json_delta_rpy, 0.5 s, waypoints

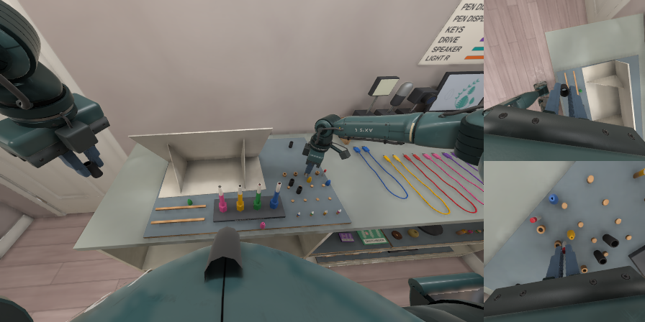R 525 -312 60, 0 0 -100, -86 50 0, 7. L 344 271 328, 11 23 -97, 91 -42 0, 16. Base. Head -4 46. Camera 110 -6 556, 70 -5 -71, -8 -100 0

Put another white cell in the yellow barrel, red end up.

{"right": {"position": {"x": -17.9, "y": 39.6, "z": 92.1}, "rotation": {"roll": 0.0, "pitch": -0.2, "yaw": 8.1}, "grip": 0.04}, "left": {"position": {"x": -0.1, "y": 0.0, "z": 0.0}, "grip": 0.00}, "head": {"pan": 0.1, "tilt": 0.0}}
